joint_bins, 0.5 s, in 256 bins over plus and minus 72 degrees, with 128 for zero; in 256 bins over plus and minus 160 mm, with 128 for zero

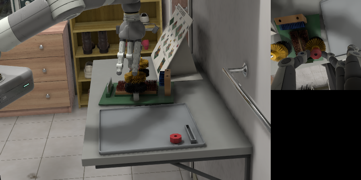R joints 4 63 84 95 -94 99 141, 460 407 167, 0 0 -100, 11 -99 0, 31, tips 0 -28 175, 30 108 170, 0 26 178, -30 108 170. Torso joints 721. Camera 1124 -1166 690, -37 86 -35, 93 37 -5

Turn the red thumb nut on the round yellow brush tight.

128 127 128 129 129 126 162 28 128 128 128 128 128 128 128 128 128 128 128 128 128
